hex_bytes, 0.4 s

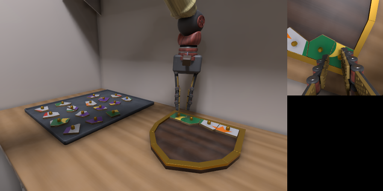R 151 191 524, 0 100 0, -97 0 24, 24. Base. Camera 265, 0 29 96, 100 -1 0

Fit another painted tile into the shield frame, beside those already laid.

71FD5A7D38047FB6EBD20800800800
